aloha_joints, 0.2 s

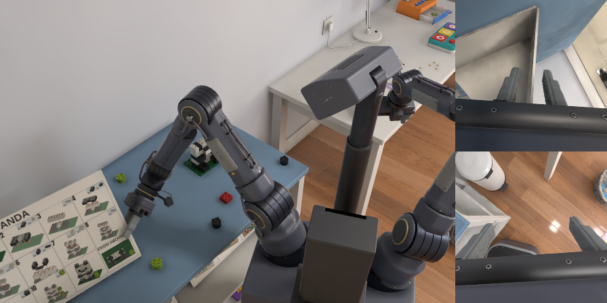R joints -11 21 16 95 -32 53 20, 509 -82 219, 37 13 -92, 33 -95 -1, 110. L joints 63 20 -21 112 -77 58 -70, -67 614 85, -83 23 -50, -49 -71 50, 33. Torso joints 412. Base. Camera -766 27 1193, 69 24 -68, 30 -95 -3
[1.101, 0.343, -0.359, 1.951, -1.336, 1.013, -1.224, 0.30, -0.193, 0.374, 0.284, 1.666, -0.562, 0.924, 0.349, 1.00, 0.412, 0.000, 0.000, 0.000]

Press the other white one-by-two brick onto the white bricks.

[1.100, 0.344, -0.359, 1.950, -1.334, 1.015, -1.227, 0.00, -0.193, 0.374, 0.284, 1.666, -0.562, 0.924, 0.349, 1.00, 0.412, 0.000, 0.000, 0.000]
